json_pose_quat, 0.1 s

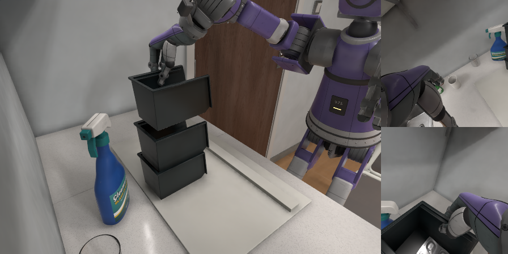R 623 -238 299, 24 -1 -97, 15 -99 5, 0, tips 16 42 124, 20 54 126, 5 51 124, -13 48 121. L 543 183 363, 0 0 -100, -100 0 0, 96, tips 15 12 123, 21 -106 124, 4 -106 125, -13 -107 122. Base. Camera 926 232 492, -56 -65 -51, -76 65 0
{"right": {"position": [0.623, -0.238, 0.299], "rotation": [0.015, 0.989, 0.080, 0.120], "gripper": 0.000, "thumb": [0.016, 0.042, 0.124], "index": [0.020, 0.054, 0.126], "middle": [0.005, 0.051, 0.124], "ring": [-0.013, 0.048, 0.121]}, "left": {"position": [0.543, 0.183, 0.363], "rotation": [0.001, 0.707, -0.707, 0.001], "gripper": 0.096, "thumb": [0.015, 0.012, 0.123], "index": [0.021, -0.106, 0.124], "middle": [0.004, -0.106, 0.125], "ring": [-0.013, -0.107, 0.122]}, "base": [0.000, 0.000, 0.000]}

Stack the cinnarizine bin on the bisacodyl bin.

{"right": {"rotation": [0.015, 0.990, 0.079, 0.120], "thumb": [0.020, 0.079, 0.101], "index": [0.019, 0.027, 0.112], "middle": [0.005, 0.044, 0.121], "ring": [-0.011, 0.043, 0.118]}, "left": {"position": [0.543, 0.183, 0.364]}}
